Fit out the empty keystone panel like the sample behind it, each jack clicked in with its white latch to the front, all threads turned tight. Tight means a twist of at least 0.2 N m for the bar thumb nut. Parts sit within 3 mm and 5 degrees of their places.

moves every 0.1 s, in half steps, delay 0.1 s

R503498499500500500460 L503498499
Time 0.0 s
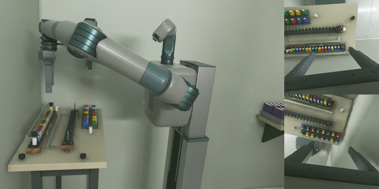C515 R419558624500600500471500596128e425518545 L399568512500600500529500404128e456507449

R513490502499504502460
R529476504500510504460
R556456508498518508460
R584440511497526510460
R606432511495534511482e523430521
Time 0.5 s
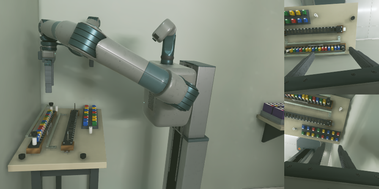C515 R424554625497600500477500597037e426516545 L398568512500600500529500404128e456507449

R621432510493538510500e528424525
R627440506491538509500e530422529
R632448504490538506500e532424534
R634456501488538505500e534424535
R637462500489536504500e537424537
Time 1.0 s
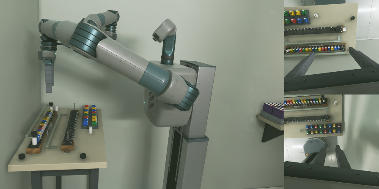C515 R447542626489599496502504600030e431500551 L399568512500600500529500404128e456507449

R639466496489536504500e542424537
R640468495491534504500e549424536
R640472493491536504500e553426536
R641474491493534505500e561426535
R641476488494534504500e566428534
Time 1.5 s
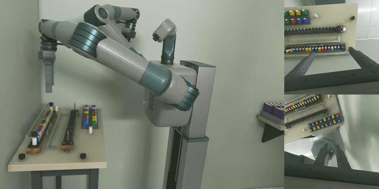C515 R474535626483598493527512596030e441483559 L399568512500600500529500404128e456507449

R641478487495534506500e572430530
R641482482495536506500e578432531
R641488480495536509500e586434530
R641494475494536508500e590436530
R638502471493538510500e597440529
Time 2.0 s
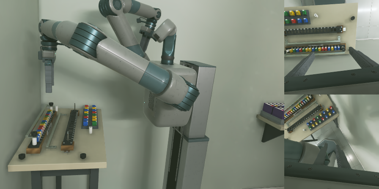C515 R502532623475597494548517586030e458467566 L399568512500600500529500404128e456507449

R625508470493536510500e594448527
R607514471492532512500e586458526
R576514478494522508500e560472519
R543510486e532486512
Re507496504
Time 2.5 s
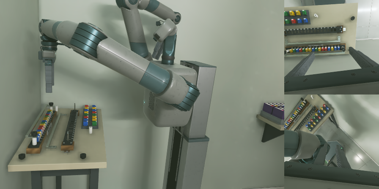C515 R523534617466594496564526573030e478456571 L399568512500600500529500404128e455508449

hold
R503500499
hold
hold
hold
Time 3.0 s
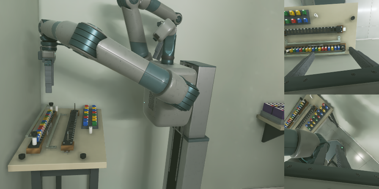C515 R524534617467594496565526572030e479455572 L398568512500600500529500404128e455507449

R506498501
R506498501
hold
hold
R504498500
hold
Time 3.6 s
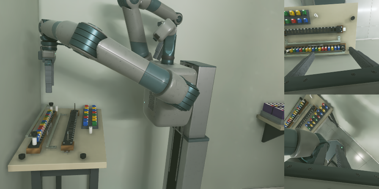C515 R525534617467594496565526572030e480455572 L399568512500600500529500404128e455507449

hold
hold
B498493492
B495481477
B491467459
B488455445
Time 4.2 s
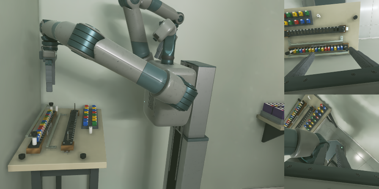C515 R528533620467594498568525569030e481455577 L397568520500600501525501403128e453507455

B485446435
B483442430
B483444430
B485449436
B488458447
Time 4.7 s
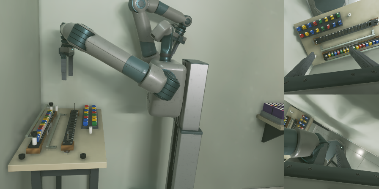C515 R548534654467594505582526551030e491455619 L398568588500600499502499400128e437507506

R500496487500502500500 B491469461
B495484479
hold
hold
R500498491
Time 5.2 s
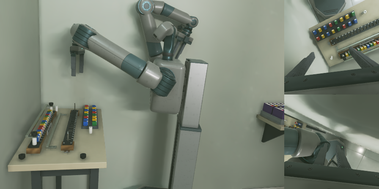C515 R559534664467594508587526543030e500455638 L403568612500600500492500400128e433507532

hold
hold
hold
hold
hold
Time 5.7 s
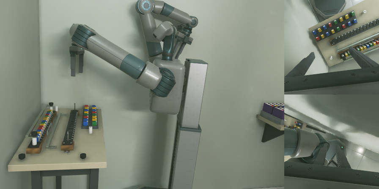C515 R559534664468594508587526543030e500455639 L403568612500600500492500400128e433507533

hold
hold
hold
hold
L512526511500464500460
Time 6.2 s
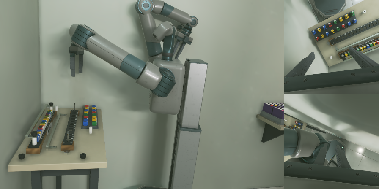C515 R558534663468594508587526543030e500455639 L403568612500600500492500400128e433507533

L521556520501428498460
L530582529501396498460
L533592532502384496460e496510521
L535594533502378496460
L535594533502376496482
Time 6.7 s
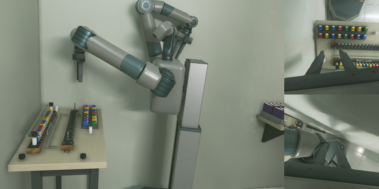C515 R558534663468594508587526543030e500455639 L407581616501600501545500411046e432509535

L534594535503376499500
L534596535503376499500e501506534
L534596535504376500500e504500540
L531596532504380500500e505500543
L526600524504398500500e501512543
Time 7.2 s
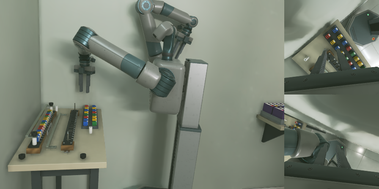C515 R558534663468594508587526543030e500455639 L413601624501600503597500477037e432510541

L519604516504422500500e496524538
L512600508502452501500
L505586503
L503558499
hold
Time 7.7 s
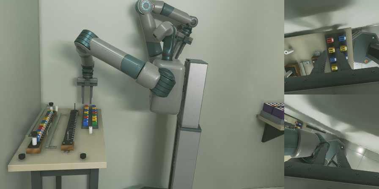C515 R558534664468594508587526543030e500455639 L416621627499600504598500520037e432514549

hold
hold
hold
hold
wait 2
L503496499
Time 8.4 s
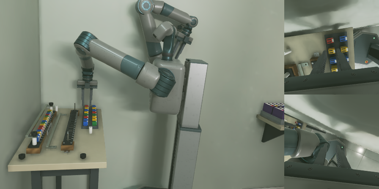C515 R558534664468594508587526543030e500455639 L416623627499600504598500520037e431516550

hold
hold
L504516497
L504534497
L504540497
L501530498503500499500
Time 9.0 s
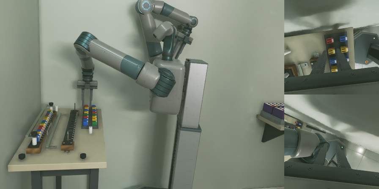C515 R558534664468594508587526543030e500455639 L416625627499600504598500520037e431517550

L501516498
hold
L504502497500500500500
L502498496500500500463
hold
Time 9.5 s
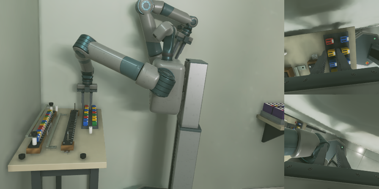C515 R558534663468594508587526543030e500455639 L416629626499600505598500520037e430519550

L501498498
hold
L503496499
L503488499
L503472499
L501444498502500501500
